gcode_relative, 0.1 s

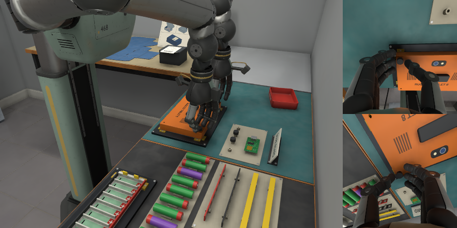R 475 -101 56, 1 3 -100, 33 94 3, 19, tips 0 -20 145, 23 17 147, 0 17 147, -23 17 147. L 474 97 57, 0 3 -100, -11 -99 -3, 18, tips 0 19 145, 23 -18 146, 0 -17 146, -23 -16 147. Base. Camera 669 -722 467, -36 79 -50, 91 41 -1

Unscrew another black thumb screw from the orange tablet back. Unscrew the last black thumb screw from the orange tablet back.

T1 G91 G1 X0.0 Y-0.3 Z-0.9 A0.0 B0.0 C-8.8 S10.4
T1 M100 (thumb) 0.0 1.6 0.0
T1 M100 (index) 0.0 -1.9 0.0
T1 M100 (middle) 0.0 -1.7 0.0
T1 M100 (ring) 0.0 -1.9 0.0
T2 G91 G1 X-0.5 Y0.0 Z-0.8 A0.0 B0.1 C-8.8 S9.5
T2 M100 (thumb) 0.0 -1.6 0.0
T2 M100 (index) 0.0 1.4 0.0
T2 M100 (middle) 0.0 1.6 -0.2
T2 M100 (ring) 0.0 1.7 0.0
